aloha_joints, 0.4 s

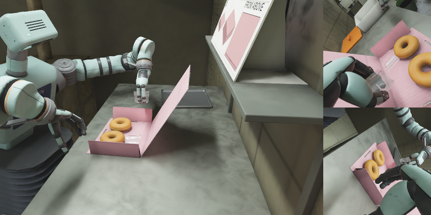R joints 69 84 -17 121 141 -86 -19, 474 -196 968, 33 6 -94, -9 100 3, 68, tips 12 -1 104, 18 80 105, 3 79 105. L joints 92 66 -41 102 131 -93 16, 548 130 962, 0 0 -100, -33 94 0, 5, tips 14 -31 103, 18 -48 105, 3 -49 105. Torso joints 103. Base. Camera 857 -648 1327, -26 87 -43, 96 28 0
[1.597, 1.152, -0.712, 1.787, 2.293, -1.624, 0.283, 0.07, 0.014, -0.031, 0.103, 0.018, -0.048, 0.105, 0.003, -0.049, 0.105, 1.196, 1.462, -0.305, 2.111, 2.461, -1.506, -0.327, 0.84, 0.012, -0.001, 0.104, 0.018, 0.080, 0.105, 0.003, 0.079, 0.105, 0.103, 0.000, 0.000, 0.000]

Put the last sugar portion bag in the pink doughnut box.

[1.612, 0.889, -0.785, 1.666, 2.184, -1.599, 0.167, 0.00, 0.014, -0.037, 0.101, 0.018, -0.043, 0.103, 0.003, -0.047, 0.104, 1.195, 1.463, -0.304, 2.112, 2.461, -1.504, -0.326, 0.83, 0.013, -0.001, 0.105, 0.018, 0.080, 0.105, 0.003, 0.079, 0.105, 0.103, 0.000, 0.000, 0.000]
